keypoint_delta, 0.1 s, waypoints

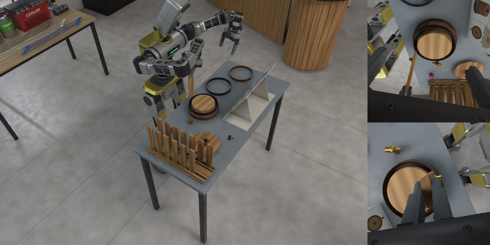R -25 1216 1571, -27 93 -23, -64 0 77, 11. L 216 1117 1693, -29 94 -19, 54 0 -84, 110. Base. Camera 1499, -4 73 69, 100 6 0

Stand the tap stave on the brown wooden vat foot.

R508510515499501508509499488 L500500500501500499501500499 B500500500
